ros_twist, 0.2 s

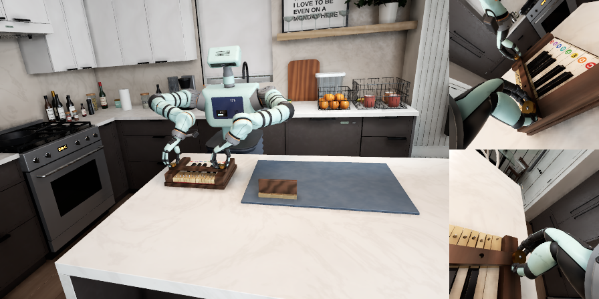R 616 -116 996, 0 -1 -100, 82 -57 0, 24, tips 13 21 104, 20 57 106, 5 57 106. L 612 112 995, -1 0 -100, -27 96 0, 24, tips 14 -21 105, 21 -57 106, 6 -58 105. Base. Camera 1672 481 1450, -90 -30 -33, -29 95 -8

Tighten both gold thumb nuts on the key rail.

right_twist: {linear: {x: -0.002, y: -0.002, z: 0.002}, angular: {x: 0.00, y: 0.01, z: 1.89}}
right_gripper: {position: 0.029}
right_thumb: {thumb_x: 0.000, thumb_y: -0.018, thumb_z: 0.000}
right_index: {index_x: -0.002, index_y: 0.021, index_z: -0.002}
right_middle: {middle_x: -0.001, middle_y: 0.021, middle_z: -0.001}
left_twist: {linear: {x: 0.000, y: 0.000, z: 0.000}, angular: {x: 0.03, y: 0.00, z: 1.84}}
left_gripper: {position: 0.029}
left_thumb: {thumb_x: -0.001, thumb_y: 0.023, thumb_z: 0.001}
left_index: {index_x: 0.001, index_y: -0.026, index_z: 0.001}
left_middle: {middle_x: 0.000, middle_y: -0.023, middle_z: 0.001}
cmd_vel: {linear: {x: 0.000, y: 0.000}, angular: {z: 0.00}}
